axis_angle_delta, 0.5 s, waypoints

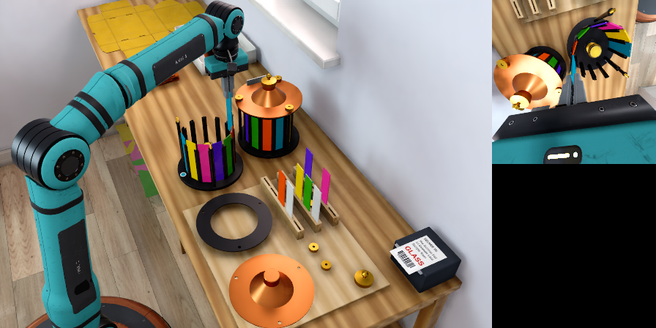R 674 203 266, 0 0 -100, -99 14 0, 2. Camera 84 -806 1072, 39 62 -68, 83 -56 -3

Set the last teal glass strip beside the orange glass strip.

position: 0.0 0.0 -9.5; gripper: 0.0
